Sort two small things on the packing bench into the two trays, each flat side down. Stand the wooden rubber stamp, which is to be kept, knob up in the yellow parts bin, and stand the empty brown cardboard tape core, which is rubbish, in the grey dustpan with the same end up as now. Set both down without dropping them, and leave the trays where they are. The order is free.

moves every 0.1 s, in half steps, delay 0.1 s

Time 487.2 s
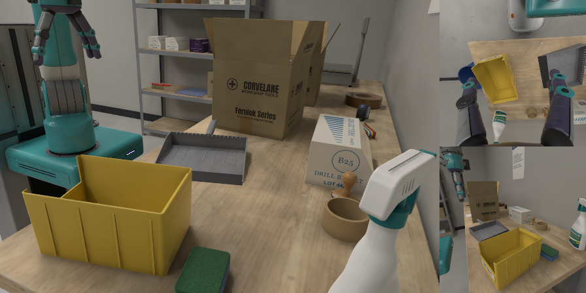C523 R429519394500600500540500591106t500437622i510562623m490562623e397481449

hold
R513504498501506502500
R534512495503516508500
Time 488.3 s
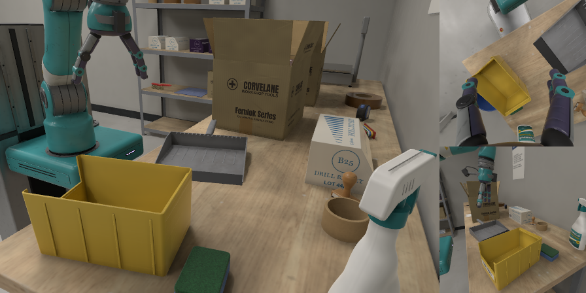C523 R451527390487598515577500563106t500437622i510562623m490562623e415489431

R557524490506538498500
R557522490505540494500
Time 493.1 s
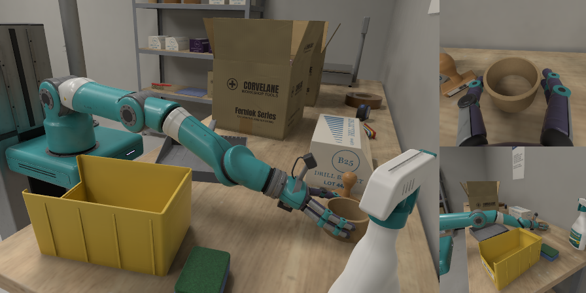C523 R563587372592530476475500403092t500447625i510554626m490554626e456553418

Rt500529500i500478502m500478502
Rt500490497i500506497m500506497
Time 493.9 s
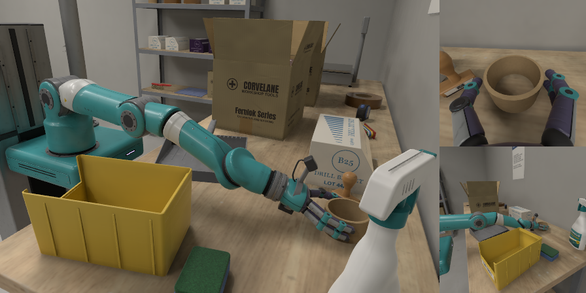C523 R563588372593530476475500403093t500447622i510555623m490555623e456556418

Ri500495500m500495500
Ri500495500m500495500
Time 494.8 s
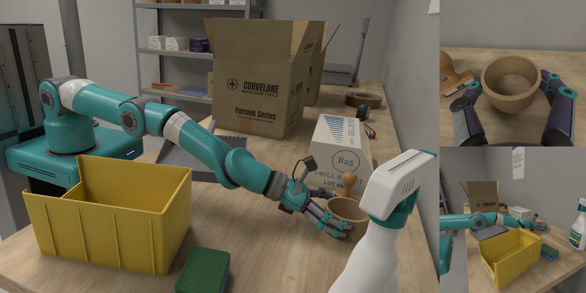C523 R563588372593530476475500403081t500450623i510546623m490546623e456556418

R492482503502500506500
R485466506503498508500t500513500i500489500m500489500
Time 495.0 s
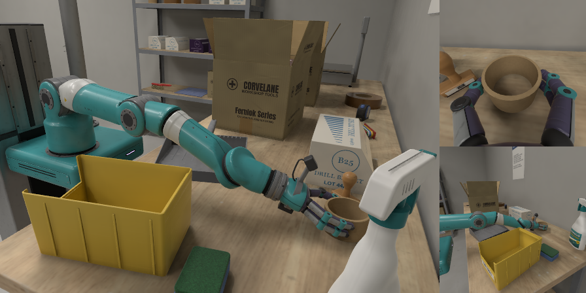C523 R563588372592531477475500403079t500452623i510546623m490545623e456555418

R476452515503496508500
R467450522504494505500
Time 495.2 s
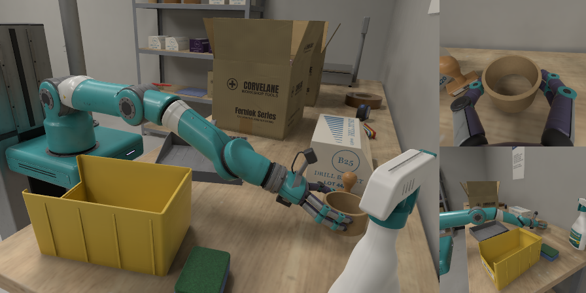C523 R561584372592533478476501403079t500452623i510545623m490545623e456548418

R458454531500490500500
R453460537498486494500
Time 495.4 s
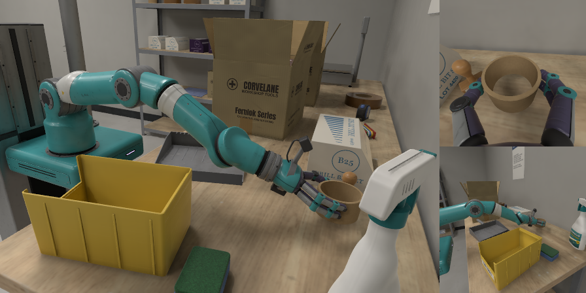C523 R558579375592534480478501402078t500452622i510545623m490544623e454538419

R447468543498482494500
R445476547498482494500
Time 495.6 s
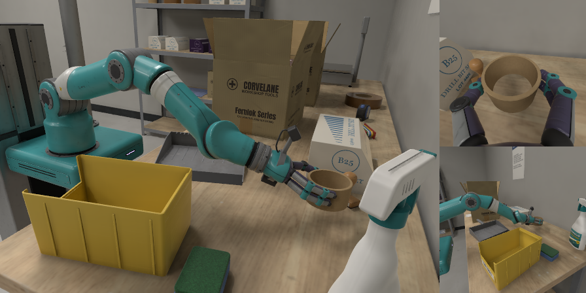C523 R553575379593532484483501401078t500452622i510545623m490544623e451529419

R462486533
R485494513500494500500
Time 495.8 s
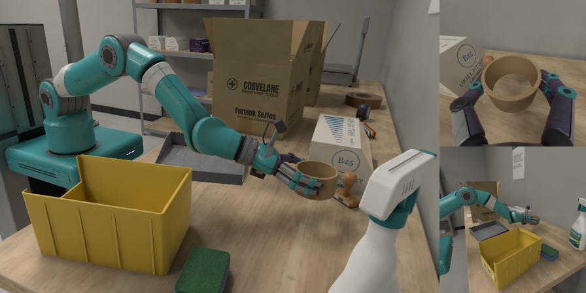C523 R547573384595530489489500401078t500452622i510545623m490544623e448521420

hold
hold
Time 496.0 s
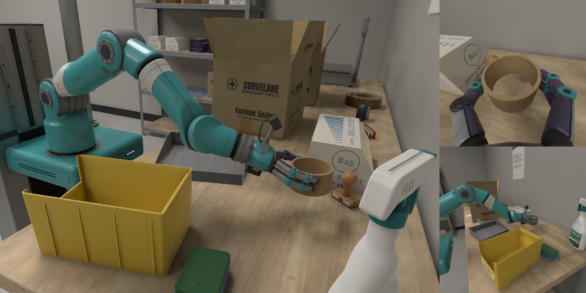C523 R547572385595530491490500400078t500452622i510545623m490544623e447519421

R473496527500488500500
R444492556500478500500
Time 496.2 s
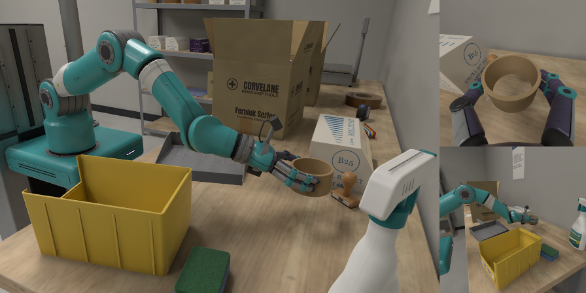C523 R547572385595531491491500400078t500452622i510545623m490544623e447519420

R424490575500472500500
R420492581500470500500
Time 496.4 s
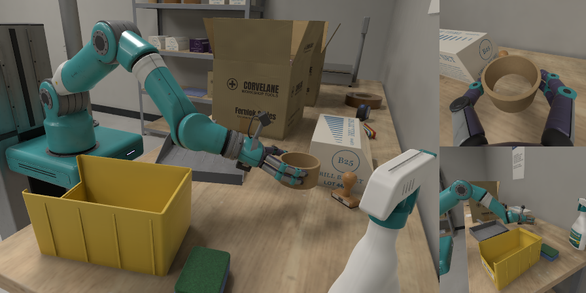C523 R540571392595530499499500400078t500452622i510545623m490544623e444515421

R418492585502468499500
R418490585502468499500
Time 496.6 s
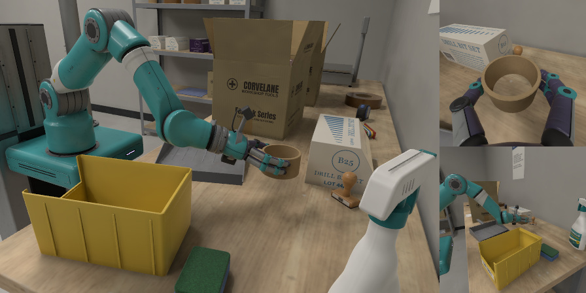C523 R532571401595530509510500400078t500452622i510545623m490544623e440509423

R418492585500468500500
R418492585501468502500
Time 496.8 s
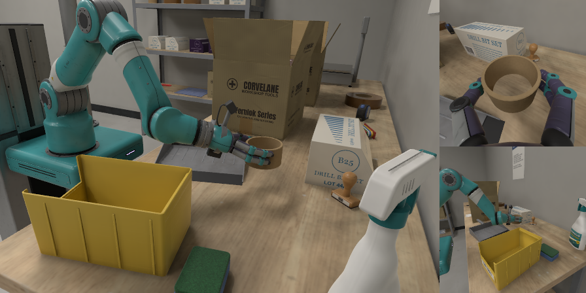C523 R523570409594530519520500402078t500452622i510545623m490544623e436504424

R418492585501466502500
R418492585500466500500
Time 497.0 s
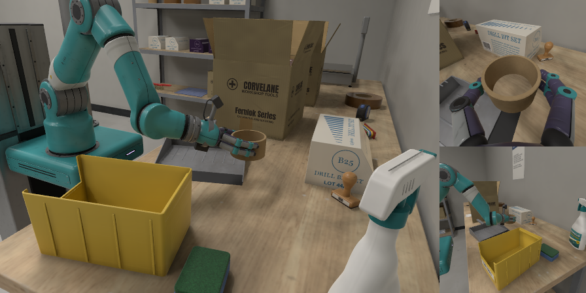C523 R515569418591530528530500405078t500452622i510545623m490544623e433500426

R418494585502466499500
R419500586502468499500
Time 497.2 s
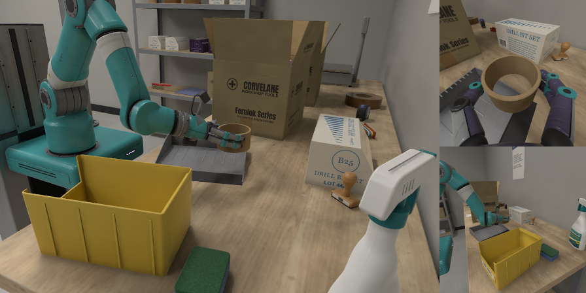C523 R507568427587530538540499408078t500452622i510545623m490544623e429497428

R425514580501470502500
R432530572501472502500
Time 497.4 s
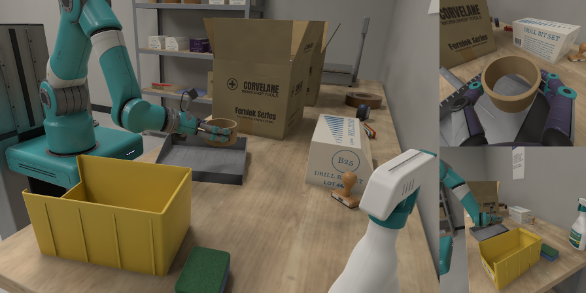C523 R499568436583530547549500413078t500452622i510545623m490544623e427495429

R451550551500478500500
R471564531500484500500
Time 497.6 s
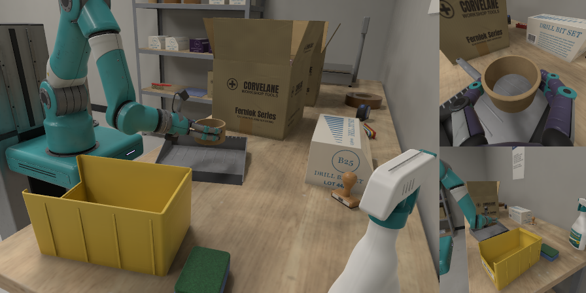C523 R492572443579530554557500418078t500452622i510545623m490544623e426494429

R488566514
R496558505
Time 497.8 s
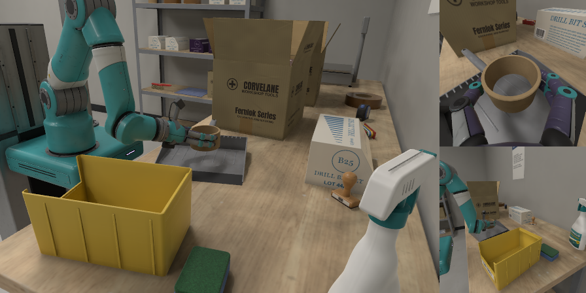C523 R490579446576530557560500420078t500452622i510545623m490544623e430498427

R498544501
R498532501
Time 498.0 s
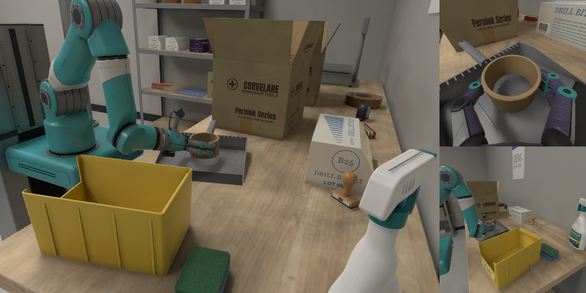C523 R490584446576530558561500421078t500452622i510545623m490544623e434502423

R500516500
R500506500
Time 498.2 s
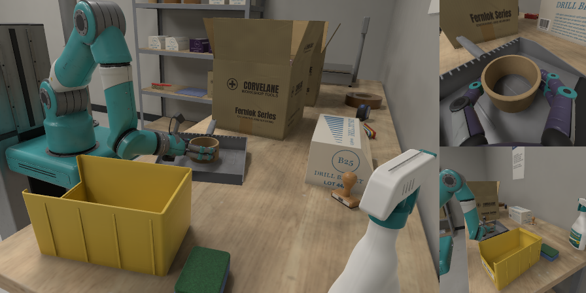C523 R490587446576530558561500421078t500452622i510545623m490544623e436505422

hold
hold
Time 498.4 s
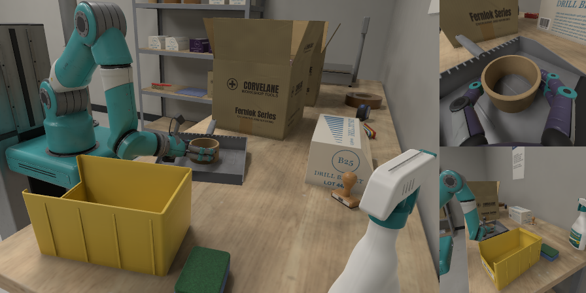C523 R490587446576530558561500421078t500452622i510545623m490544623e436506421

Rt500510501i500493501m500493501
Rt500503500i500498500m500498500
Rt500499500i500501500m500501500
Rt500498500i500502500m500502500
Rt500497500i500503500m500503500
Rt500496500i500504500m500504500
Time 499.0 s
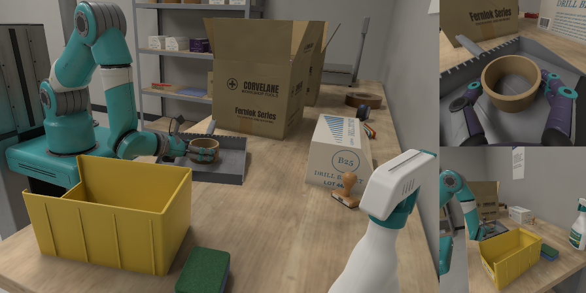C523 R490587446576530558561500421083t500449622i510547623m490546623e436506421

Rt500491500i500510500m500511500
Rt500493500
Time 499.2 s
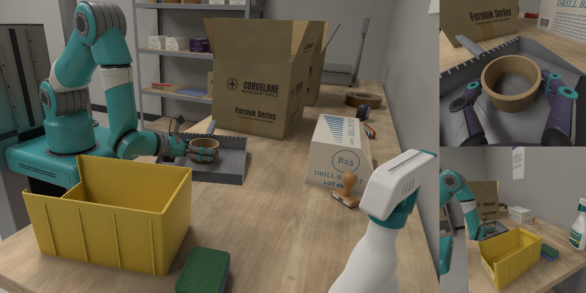C523 R490587446576530558561500421088t500447622i510549623m490549623e436506421

Ri500507500
hold
